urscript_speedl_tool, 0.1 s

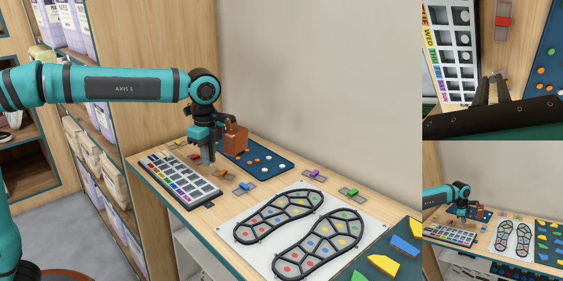R -39 469 783, 0 100 0, 63 0 77, 16. Camera 523, -3 46 89, 100 7 0

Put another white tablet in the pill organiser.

speedl(in_tool([0.040, -0.136, 0.052, 0.00, 0.00, 0.00]), a=5)
rq_move(255)
